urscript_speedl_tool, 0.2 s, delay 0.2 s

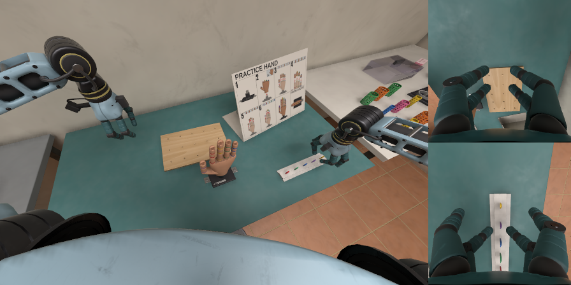R 435 502 277, 21 97 8, 38 0 -93, 105, tips 19 -65 131, 19 56 133, -19 20 131, -19 -20 131. L -287 367 297, 0 100 0, -21 0 98, 33, tips 19 24 131, 19 -25 131, -19 -24 131, -19 24 131. Base. Camera 567, 0 83 55, 100 0 0

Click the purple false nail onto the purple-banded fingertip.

speedl(in_tool([-0.001, 0.000, 0.004, 0.00, 0.00, 0.00]), a=5) # right
rq_move(0) # right
set_thumb([0.000, 0.000, 0.000]) # right
set_index([0.000, 0.014, -0.002]) # right
set_middle([0.000, 0.000, 0.000]) # right
set_ring([0.000, 0.000, 0.000]) # right
speedl(in_tool([0.000, 0.000, 0.000, 0.00, 0.00, 0.00]), a=5) # left
rq_move(181) # left
set_thumb([0.000, 0.000, 0.000]) # left
set_index([0.000, 0.000, 0.000]) # left
set_middle([0.000, 0.000, 0.000]) # left
set_ring([0.000, 0.000, 0.000]) # left
set_base([0.000, 0.000, 0.00])
